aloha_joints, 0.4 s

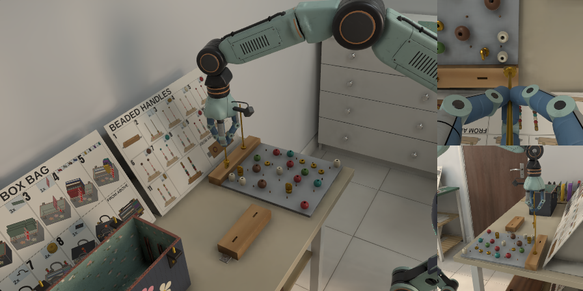R joints -1 44 60 0 68 -45, 626 15 966, 0 0 -100, 69 73 0, 0, tips 0 -8 147, 6 4 146, -7 5 146. Torso joints 271. Base. Camera 232 906 1610, 35 -75 -56, -93 -36 -10
[-0.023, 0.774, 1.043, -0.002, 1.185, -0.791, 0.00, 0.000, -0.008, 0.147, 0.006, 0.004, 0.146, -0.007, 0.005, 0.146, 0.271, 0.000, 0.000, 0.000]

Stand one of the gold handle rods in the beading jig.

[-0.179, 0.687, 1.215, -0.026, 1.111, -0.615, 0.00, 0.000, 0.001, 0.142, -0.004, -0.002, 0.140, 0.002, -0.002, 0.140, 0.270, 0.000, 0.000, 0.000]
